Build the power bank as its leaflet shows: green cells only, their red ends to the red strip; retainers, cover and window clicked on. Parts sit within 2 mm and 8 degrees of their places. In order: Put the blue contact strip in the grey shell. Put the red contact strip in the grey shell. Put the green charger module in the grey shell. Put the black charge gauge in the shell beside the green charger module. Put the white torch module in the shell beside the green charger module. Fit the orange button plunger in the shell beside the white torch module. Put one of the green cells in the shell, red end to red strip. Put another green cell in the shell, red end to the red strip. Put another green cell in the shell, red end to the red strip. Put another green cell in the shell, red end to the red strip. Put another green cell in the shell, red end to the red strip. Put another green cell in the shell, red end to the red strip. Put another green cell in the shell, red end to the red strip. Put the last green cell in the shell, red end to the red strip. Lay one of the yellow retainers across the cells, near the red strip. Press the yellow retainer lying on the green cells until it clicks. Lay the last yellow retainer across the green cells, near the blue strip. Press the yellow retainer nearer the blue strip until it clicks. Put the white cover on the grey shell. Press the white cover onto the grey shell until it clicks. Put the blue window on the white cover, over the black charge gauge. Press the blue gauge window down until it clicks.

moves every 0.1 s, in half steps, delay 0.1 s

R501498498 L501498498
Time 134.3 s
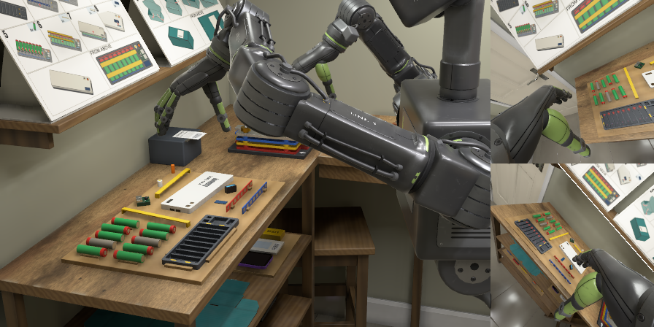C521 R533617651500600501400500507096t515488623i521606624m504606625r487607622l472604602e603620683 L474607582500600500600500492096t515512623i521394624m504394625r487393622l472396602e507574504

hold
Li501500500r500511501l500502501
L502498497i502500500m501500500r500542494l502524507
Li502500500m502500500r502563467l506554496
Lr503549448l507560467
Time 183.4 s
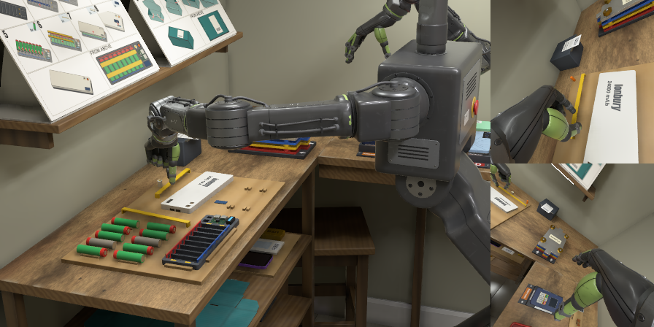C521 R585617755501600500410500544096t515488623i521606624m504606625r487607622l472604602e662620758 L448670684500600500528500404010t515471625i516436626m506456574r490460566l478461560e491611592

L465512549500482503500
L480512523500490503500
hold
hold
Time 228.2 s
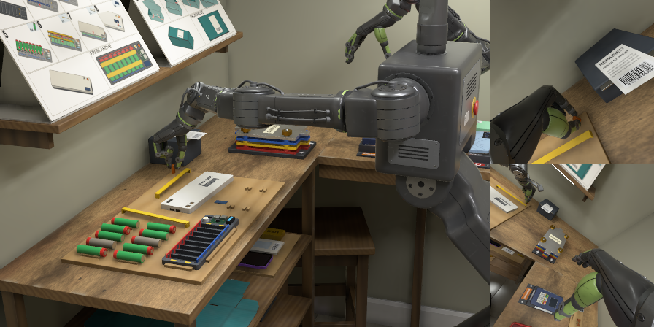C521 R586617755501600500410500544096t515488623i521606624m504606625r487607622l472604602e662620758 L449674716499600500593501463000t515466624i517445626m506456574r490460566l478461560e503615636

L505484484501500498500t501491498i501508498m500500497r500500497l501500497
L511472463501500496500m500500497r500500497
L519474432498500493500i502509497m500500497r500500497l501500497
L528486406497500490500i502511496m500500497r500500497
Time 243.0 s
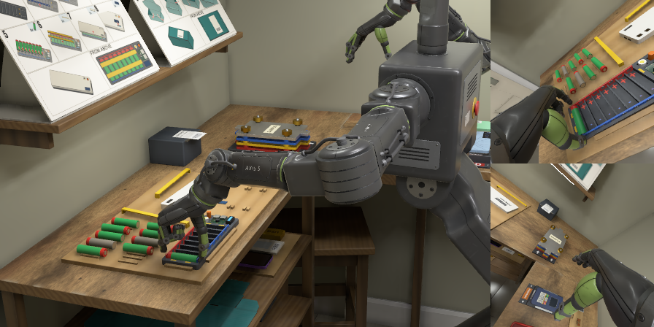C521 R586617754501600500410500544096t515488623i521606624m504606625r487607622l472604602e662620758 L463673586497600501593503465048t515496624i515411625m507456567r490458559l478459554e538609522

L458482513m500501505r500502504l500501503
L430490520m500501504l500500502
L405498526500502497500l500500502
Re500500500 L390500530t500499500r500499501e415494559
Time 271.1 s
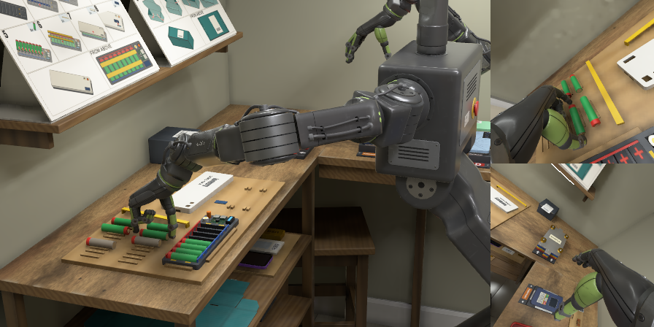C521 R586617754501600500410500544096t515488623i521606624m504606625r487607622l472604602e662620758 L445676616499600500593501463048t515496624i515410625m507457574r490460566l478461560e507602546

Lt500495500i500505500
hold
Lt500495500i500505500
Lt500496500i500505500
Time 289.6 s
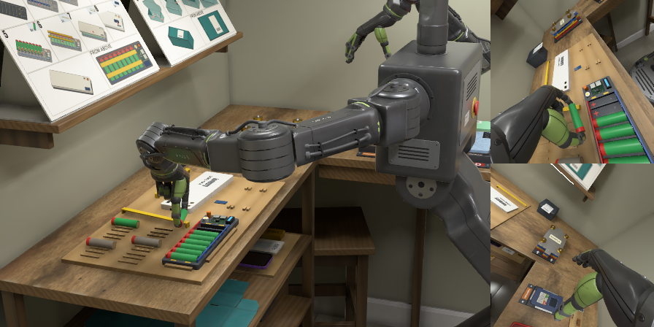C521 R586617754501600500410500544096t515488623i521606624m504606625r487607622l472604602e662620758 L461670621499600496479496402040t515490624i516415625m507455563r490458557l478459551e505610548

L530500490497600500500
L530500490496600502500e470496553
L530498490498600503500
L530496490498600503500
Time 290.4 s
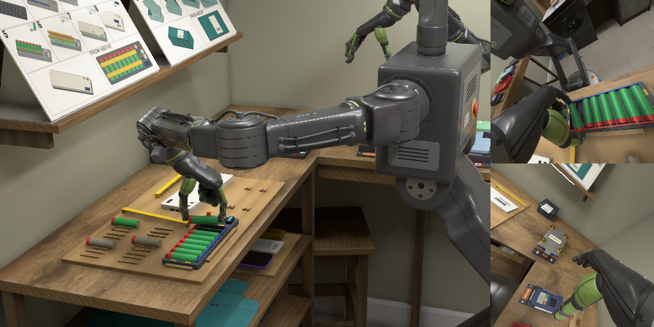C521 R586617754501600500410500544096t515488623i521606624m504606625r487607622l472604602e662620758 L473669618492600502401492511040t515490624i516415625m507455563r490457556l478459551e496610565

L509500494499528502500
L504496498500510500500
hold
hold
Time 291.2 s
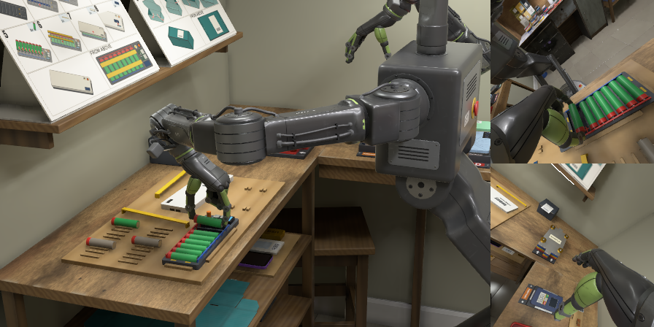C521 R586617754501600500410500544096t515488623i521606624m504606625r487607622l472604602e662620758 L476670617492600503407491536040t515490624i516415625m507455563r490457556l478459551e496609567

L500508500
L502506497
L504502495
L501504498497500490500
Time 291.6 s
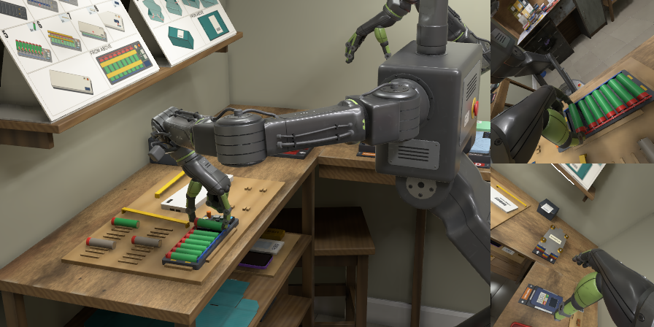C521 R586617754501600500410500544096t515488623i521606624m504606625r487607622l472604602e662620758 L476672617491600503407490536040t515490624i516415625m507455563r490457556l478459551e496610566

L497506500495500484500
L496506502495500486500
L497504500
hold
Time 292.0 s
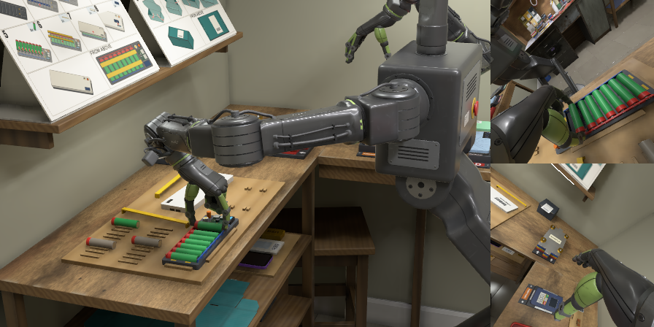C521 R585617754501600500410500544096t515488623i521606624m504606625r487607622l472604602e662620758 L476673618499600500407499536040t515490624i516415625m507455563r490457556l478459551e494612570

L501500498
hold
hold
Lt500490499i500510500
Lt500497500i500503500
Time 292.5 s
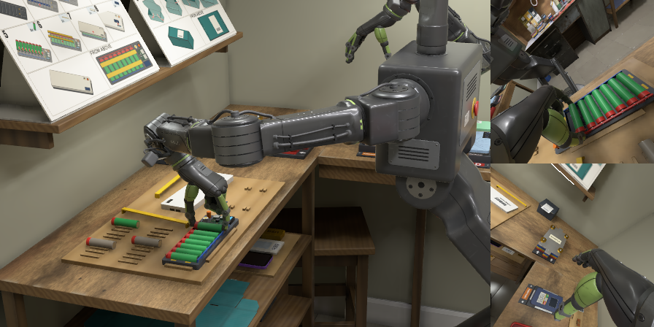C521 R586617754501600500410500544096t515488623i521606624m504606625r487607622l472604602e662620758 L476674618499600500407499536040t515490624i516415625m507455563r490457556l478459551e494612570

Lt500501500i500499500
Lt500503500i500497500
Lt500503500i500496500
hold
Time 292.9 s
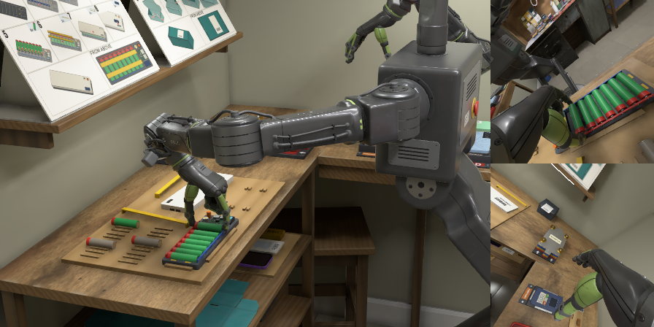C521 R586617754501600500410500544096t515488623i521606624m504606625r487607622l472604602e662620758 L476674618499600500407499536043t515492624i515413625m507455563r490457556l478459551e494612570

Lt500502500i500499500
Lm500501502r500501502l500501502
L500496497500498500500t500502500i500499500m500501506r500502504
L493486500500486500500t500502500m500502507r500503505l501502505
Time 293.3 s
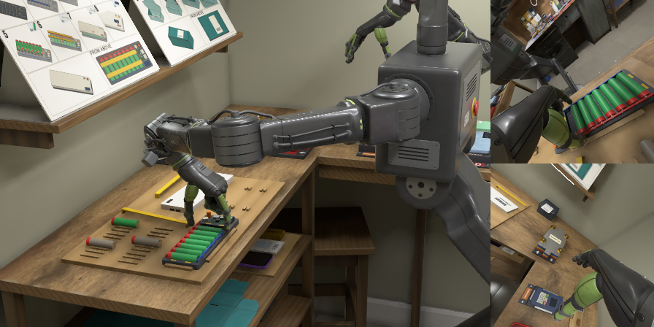C521 R586617754501600500410500544096t515488623i521606624m504606625r487607622l472604602e662620758 L476674618499600500407499536047t515494624i515410625m507455563r490457556l478459552e494612570

L484474505500470500500m500501507r500501506l500501504
L470478510500444500500m500500505l500500502
L459490511500422500500r500499503l500500502e500498497
L452498514500408500500m500500502r500500502e502500491
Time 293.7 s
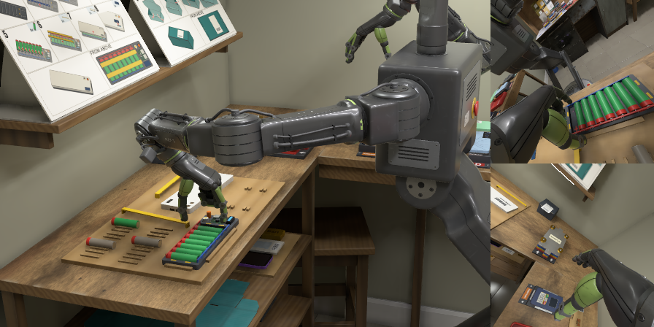C521 R586617754501600500410500544096t515488623i521606624m504606625r487607622l472604602e662620758 L472670619499600500401499514048t515496624i515410625m507457572r490459563l478460557e494611570

L449500514499404502500e505504484
L448500516500402500500r500501501l501500502e513506472
L448498516502402501500e513502467
L449500514502402501500r500500501e515500461
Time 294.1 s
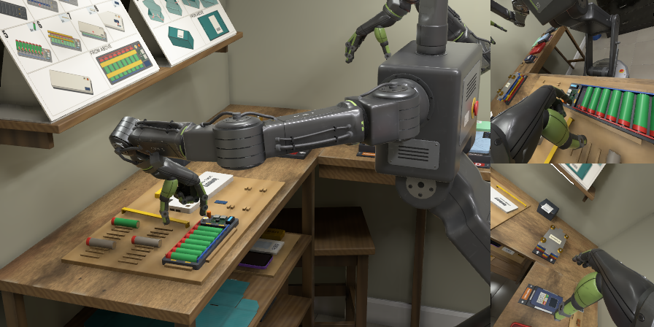C521 R585617754501600500410500544096t515488623i521606624m504606625r487607622l472604602e662620758 L461670622500600499416500446048t515496624i515410625m507457574r490460565l478461558e495612567

L451500515500402503500e518500456
L450496517500400503500e521496456
L450500517502402501500e519492462
L451500515502404501500e516486469
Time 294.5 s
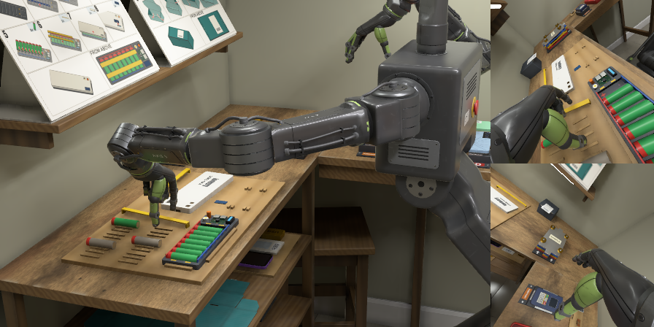C521 R586617754501600500410500544096t515488623i521606624m504606625r487607622l472604602e662620758 L450670626500600499475499403048t515496624i515410625m507457574r490460566l479461560e499612559

Re499500502 L452500517500406503500e510480480
L457498517500414503500e504468495
L462498514500422503500e499464504
L464498515500426503500
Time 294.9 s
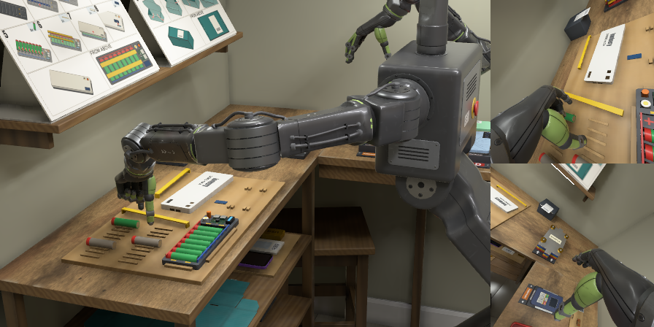C521 R586617754501600500410500544096t515488623i521606624m504606625r487607622l472604602e662620758 L439670629501600500542500409048t515496624i515410625m507457574r490460566l479461560e501607556

L465504513499428502500
L465506513499430502500
L469504511500440503500
L477500507500454503500
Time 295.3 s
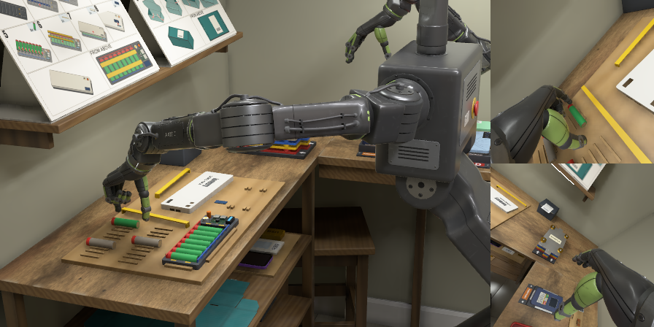C521 R586617754501600500410500544096t515488623i521606624m504606625r487607622l472604602e662620758 L431671632500600500582500443048t515496624i515410625m507457574r490460566l479461560e498601561

L486500502500472500500
L496500499500488500500
hold
hold
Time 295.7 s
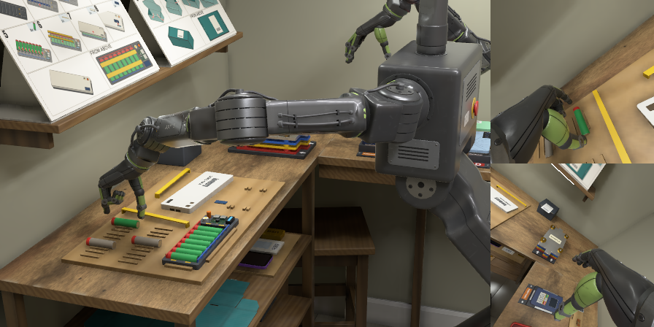C521 R585617754501600500410500544096t515488623i521606624m504606625r487607622l472604602e662620758 L427671633499600500593501463048t515496624i515410625m507457574r490460566l479461560e496601566

L501500498
L501508498
L501516498
L501520498
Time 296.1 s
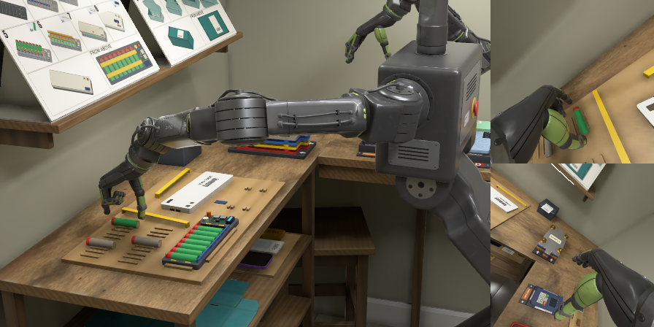C521 R586617754501600500410500544096t515488623i521606624m504606625r487607622l472604602e662620758 L427672633499600500593501463048t515496624i515410625m507457574r490460566l479461560e496601566

L501518498t500496500i500506500
L501510498
Lt500496500i500505500
Lt500496500i500505500
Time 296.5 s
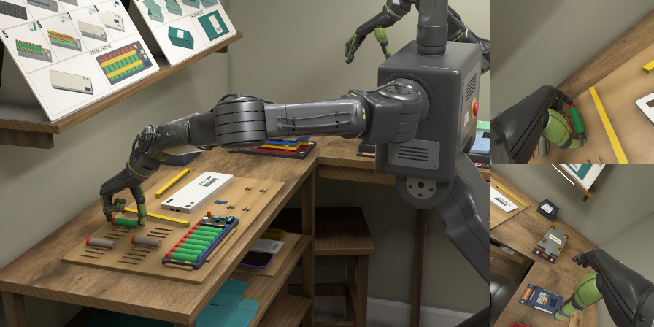C521 R585617754501600500410500544096t515488623i521606624m504606625r487607622l472604602e662620758 L427676633499600500593501463043t515493624i515414625m507457574r490460566l479461560e496603567

Lt500498500i500503500
Lt500493500i500507500m500500499r500500498l500500499
Lt500488500i500512500m500500497r500500497l500500497
Lt500487499i501513499r500500497
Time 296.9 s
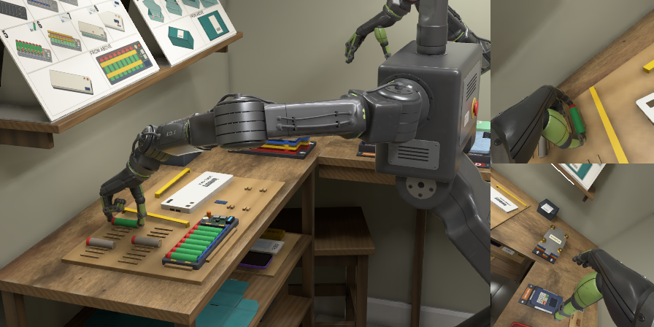C521 R586617754501600500410500544096t515488623i521606624m504606625r487607622l472604602e662620758 L427676633499600500593501463041t515492624i515416625m507457574r490460566l479461559e496603567

L504496498t500486499i501514499m500500497r500500497l501500497
L519480494m500500497r500500497
L542464491500500497500t501486499i501513499m500500497r500500497l501499498
L578464484499500494500m500500497r500500497l500500498
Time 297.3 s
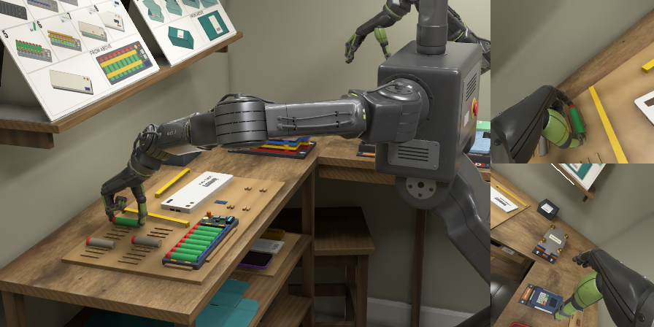C521 R585617754501600500410500544096t515488623i521606624m504606625r487607622l472604602e662620758 L429674633499600500593501463040t515492624i515417625m507457570r490460562l479461556e496602565

L608476476499500494500
L623488473499500494500m500500497r500499497l500500498e538494433
L628496474498500493500e537498441
L628498474496500492500m500500497l500499498e538504443
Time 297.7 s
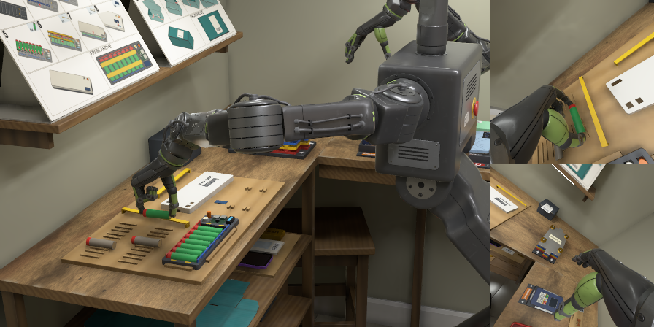C521 R586617754501600500410500544096t515488623i521606624m504606625r487607622l472604602e662620758 L450669628502600499593498463040t515492624i515417625m507457566r490460559l479460553e503600552

L618500477498500493500m500499498r499499499e535506454
L589500482499500494500
L560500487499500494500
L528498493498500496500m500499499r500499499l500499499
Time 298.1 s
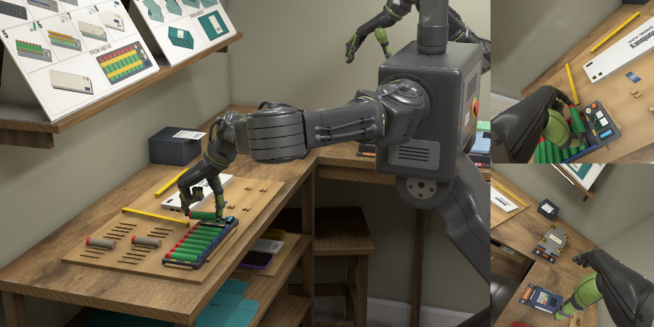C521 R586617754501600500410500544096t515488623i521606624m504606625r487607622l472604602e662620758 L474669623506600498593494464040t515492624i515417625m507456563r490458557l478459551e511601542

L508500499
hold
hold
hold
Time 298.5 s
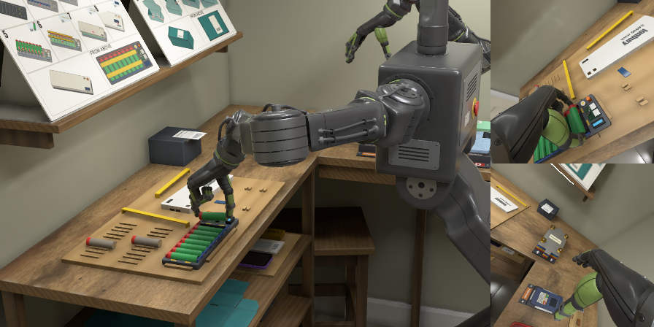C521 R586617754501600500410500544096t515488623i521606624m504606625r487607622l472604602e662620758 L478669623507600497593492464041t515492624i515417625m507455563r490458556l478458551e511601541

hold
hold
L497500500
hold
hold
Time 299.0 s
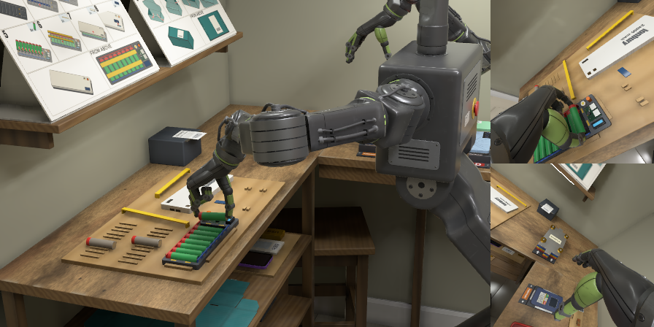C521 R586617754501600500410500544096t515488623i521606624m504606625r487607622l472604602e662620758 L477670623507600497593492464041t515492624i515417625m507455562r490458556l478458551e511601541

hold
L501504498500502503500
L501510498504502505500
L500512497504502505500
L498510496502502507500
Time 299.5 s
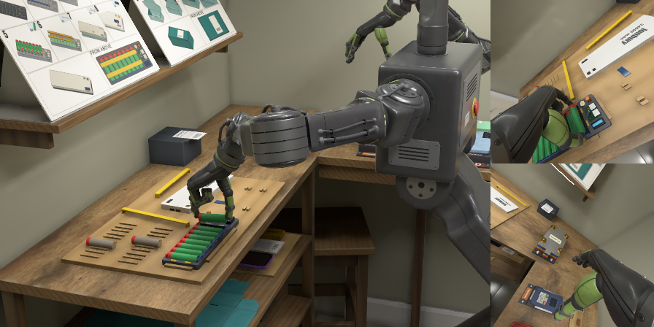C521 R586617754501600500410500544096t515488623i521606624m504606625r487607622l472604602e662620758 L477671623505600498593494463041t515492624i515417625m507455562r490458556l478458551e512602541

L496506499
L494504501502500504500
L498502499504500508500
L504500498506500515500
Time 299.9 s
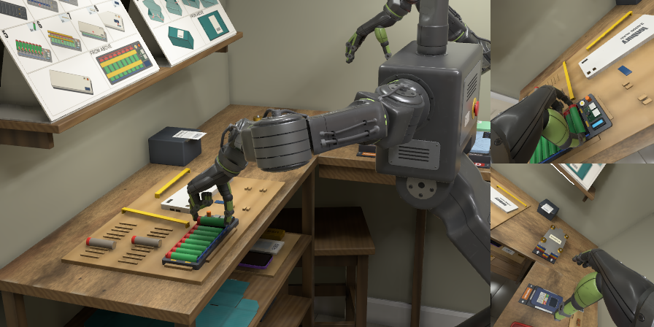C521 R586617754501600500410500544096t515488623i521606624m504606625r487607622l472604602e662620758 L476672623502600499592498462041t515492624i515417625m507455562r490458556l478458551e512603540

L504502498505500514500
hold
L500502500
Lt499487499r500499500
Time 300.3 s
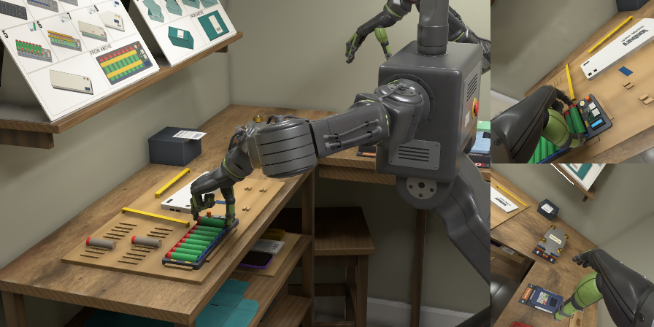C521 R586617754500600500410500544096t515488623i521606624m504606625r487607622l472604602e662620758 L477673622494600502592507462041t515492624i515417625m507455562r490458556l478458551e514605538

hold
hold
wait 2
Lt501486500
hold
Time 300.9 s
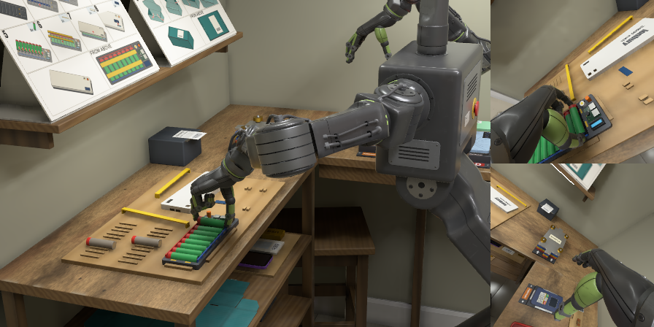C521 R586617754501600500410500544096t515488623i521606624m504606625r487607622l472604602e662620758 L477673622494600502592506462041t514492624i515417625m507455562r490457556l478458551e514605538

hold
Lt501490500i501509500
Lt500497500i500503500
Lt500501500i500499500
Lt500504500i500497500
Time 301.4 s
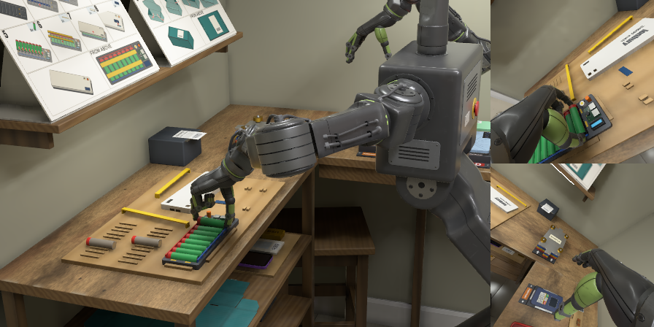C521 R586617754500600500410500544096t515488623i521606624m504606625r487607622l472604602e662620758 L477673622494600502592506462042t515492625i515416626m507455562r490457556l478458551e514605538

Lt500504500i500496500
hold
L500498500t500493500i500507500m500502512r500503510l501503509
L496490502500494500500t500489500i500511500
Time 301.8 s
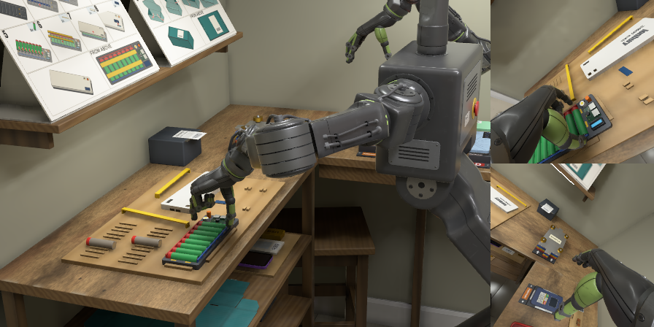C521 R586617754501600500410500544096t515488623i521606624m504606625r487607622l472604602e662620758 L477673622494600502592506462047t515496625i515413626m507455563r490457556l478459551e514605538

L485482506500484500500t500489500i500511500
L464486518500460497500t500490500i500512500
L445496529500436497500t500491500i500513500
L431500538500418497500t500491500i500506500e423480618
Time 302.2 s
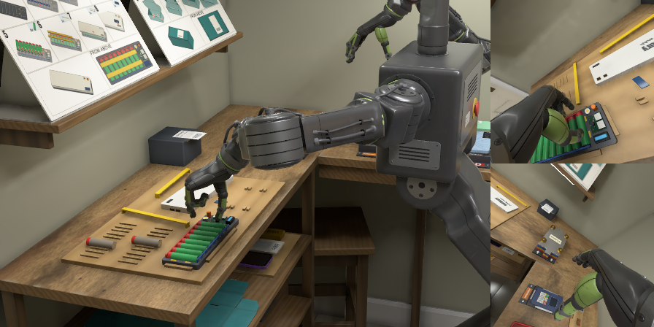C521 R586617754500600500410500544096t515488623i521606624m504606625r487607622l472604602e662620758 L472671625495600501598505482025t514482625i515428626m507457574r490460566l479461559e509603543

L424500540500410497500t500490500i500505500e431486631
L423498542500408497500t501498499i501506499m500500499e445494636
L427500540500410497500t501494498i501511497m500500498r500500498l500499498e460504633
L431500538501414498500t500498499i500503499m499500500r500500501l500499500
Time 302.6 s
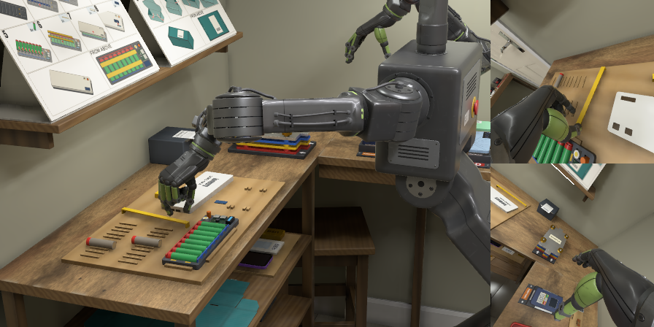C521 R585617754501600500410500544096t515488623i521606624m504606625r487607622l472604602e663620757 L456671634498600499588502547012t515474624i516437625m507457574r490460566l479461559e495601570

L436502535503422500500t500493499i500503499m500500499r500500499l500500499
L453508522503442500500t501490498i501506498m500500497r500500497l500500497
L472514511500464500500t500501501i499495501m500500501r500500501l500500501
L486510502499482502500r500500502
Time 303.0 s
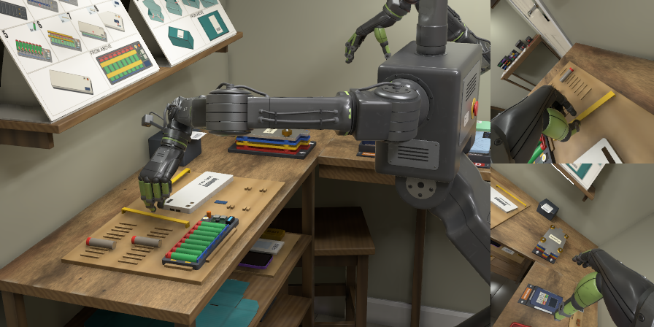C521 R585617755501600500410500544096t515488623i521606624m504606625r487607622l472604602e662620758 L445673641500600500555500584000t516465622i516444623m507457571r490460563l478461557e491605593

Lt499505502l500500502
L498496496502500501500
hold
L500498497l501500500
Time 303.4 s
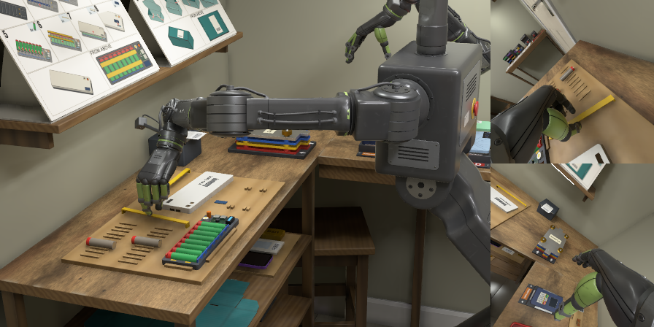C521 R586617754501600500410500544096t515488623i521606624m504606625r487607622l472604602e662620758 L443673641500600500551500586009t515471625i515436625m506457574r490460566l478461559e491607597

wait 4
L501506498
L501512498
L501516498
L501514496502500501500t500494500i500503501
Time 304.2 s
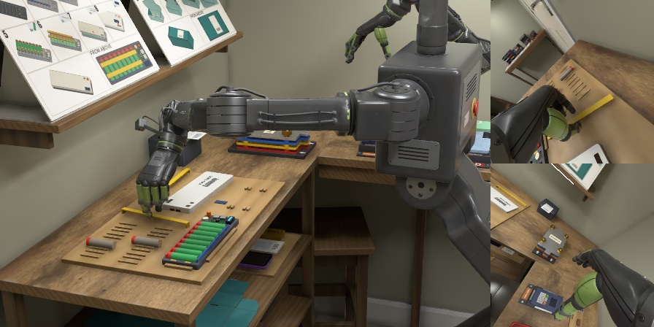C521 R586617755501600500410500544096t515488623i521606624m504606625r487607622l472604602e662620758 L443675641499600500551500586009t515471625i515436625m506457574r490460566l479461559e491607597

L501508496
Lt500494500i501505500
L501498498t500495500i501507500
Lt500495500i501507500
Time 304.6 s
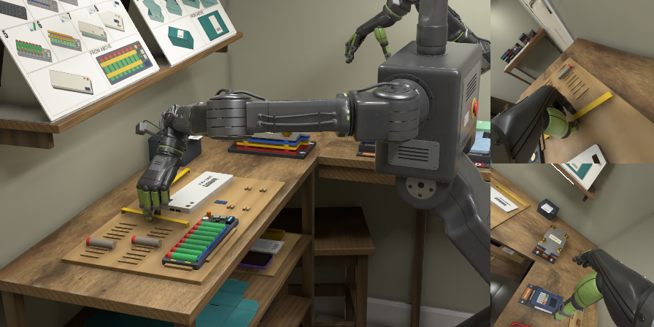C521 R586617755501600500410500544096t515488623i521606624m504606625r487607622l472604602e662620758 L443677641499600501551500586002t515465625i515439626m506457574r490460566l479461559e491609597

Lt501496498i501505498
Lt501492497i501509496m500500498r500500498l500500498
Lt501487495i502512495m500500497r500500497
L501496496500502500500m500500497r500500497l501500497
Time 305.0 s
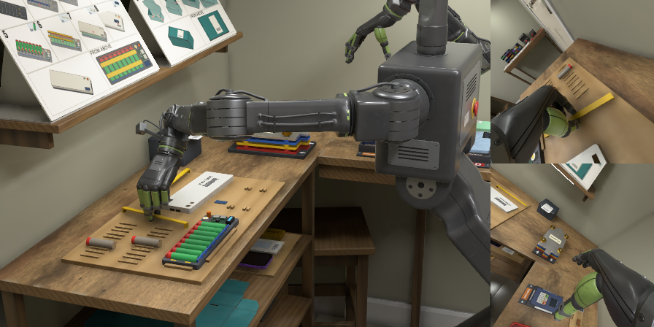C521 R586617755501600500410500544096t515488623i521606624m504606625r487607622l472604602e662620758 L443677641499600501551500586000t515463624i516443625m506457574r490460566l479461559e491609597

L507482488500512500500m500500497r500500497
L515468476500524500500m500500497r500500497l501500498e501470453
L527464458500546500500t500503502i499497502m500500504r500500504l500500503e507458415
L537468441500566500500i499498502
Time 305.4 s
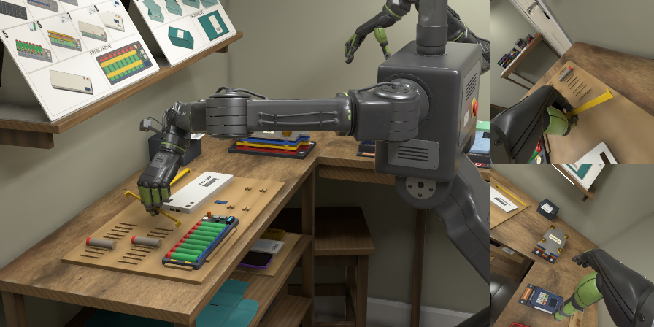C521 R585617755501600500410501544096t515488623i521606624m504606625r487607622l472604602e662620758 L445674639499600500558500581000t515456622i517449623m506457570r490460562l479461556e491606591

L547480428500580500500t500501502i500500502
L550492425499586502500t500501500l500500501
L552498424499586502500t501495499i501506498m500500499r500500499
L553500427500586500500t502489497i502511496m500500497r500500497l500500497
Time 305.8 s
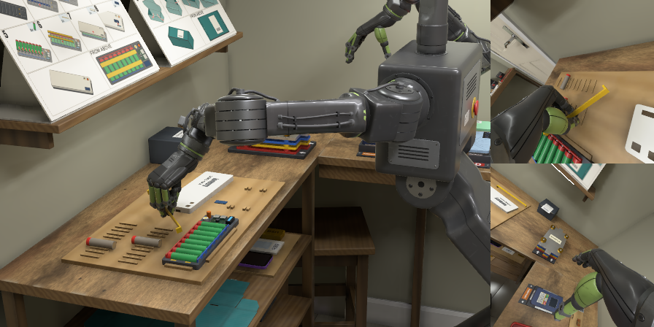C521 R586617754501600500410500544096t515488623i521606624m504606625r487607622l472604602e662620758 L454669625498600500593502538000t515459624i517446626m506457574r490460566l479461559e498601562

L550504430500584500500t502487496i502512495
L545506437499576502500t501489496m500500497r500500497
L533504453500556503500m500500497r500500497l501499498
L519502472502534501500m500500497r500500497l501499498
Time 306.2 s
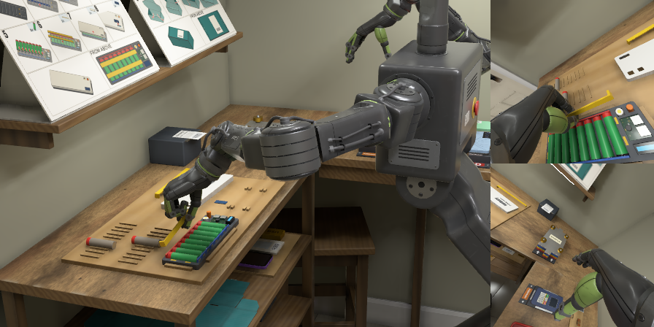C521 R586617754501600500410500544096t515488623i521606624m504606625r487607622l472604602e662620758 L464670610497600500597503478000t515456624i518450625m506457571r490460563l479461557e518606534

L507500488500516500500m500500497r500500497l500499498
hold
Li501509497m500500497r500499497l500500498
L498500499
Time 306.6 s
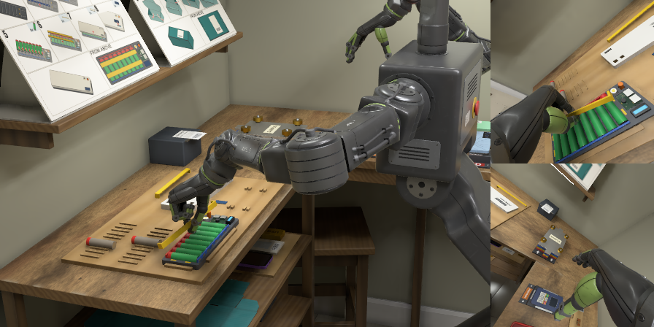C521 R586617754501600500410500544096t515488623i521606624m504606625r487607622l472604602e662620758 L467671606496600501593504462000t515456624i518450625m506457567r490460560l479459554e525608528

Lm500500497l500499498
Lm500499498r499499498
L498498503498504499500
L493494510498510499500
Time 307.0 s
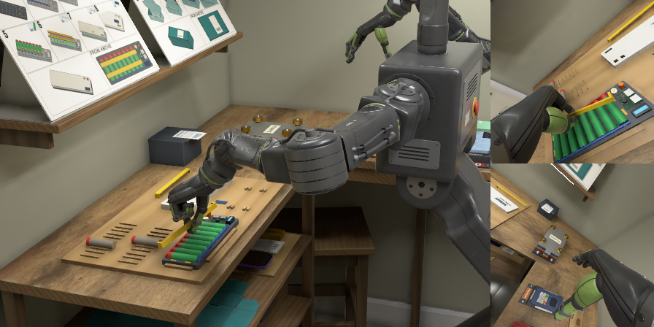C521 R586617754501600500410500544096t515488623i521606624m504606625r487607622l472604602e662620758 L467671606496600501593504463000t515456624i517450625m506456564r490459557l478459552e525608528

L486492522498520499500m500499499r500498499l500500499
L477494533497534500500
L471496541496544502500e465482529
Re497500500 L468498546495546504500e461478535
